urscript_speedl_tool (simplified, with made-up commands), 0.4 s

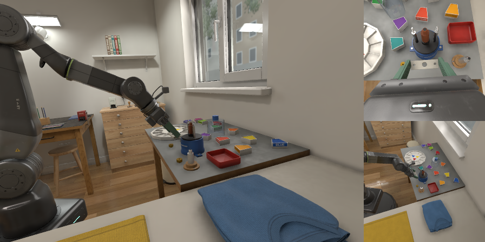R -50 183 669, 55 81 23, 38 0 -92, 73. Camera 280, -2 21 98, 100 8 0

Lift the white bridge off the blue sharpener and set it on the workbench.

speedl(in_tool([-0.085, -0.002, 0.088, 0.02, 0.00, -0.03]), a=5)
rq_move(110)
